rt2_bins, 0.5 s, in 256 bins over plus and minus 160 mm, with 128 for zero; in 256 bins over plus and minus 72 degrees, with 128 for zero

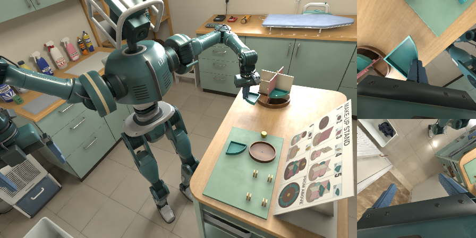R 321 -467 1273, 0 0 -100, 0 100 0, 110. L 283 412 1004, 0 -1 -100, -60 -80 0, 2. Base. Camera 822 -325 1667, -65 39 -65, 61 78 -14

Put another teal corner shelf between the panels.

0 128 128 128 128 128 128 0 100 212 143 128 128 123 255 128 128 128
